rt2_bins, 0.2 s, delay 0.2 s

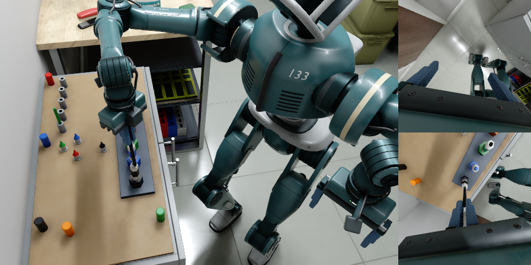R 454 -176 237, 1 5 -100, -98 -17 -2, 8. L 298 320 277, 0 0 -100, 0 -100 0, 110. Base. Camera 751 323 939, -48 -43 -77, -70 71 4

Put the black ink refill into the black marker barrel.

0 129 128 129 129 128 122 255 128 128 128 128 128 128 0 128 128 128
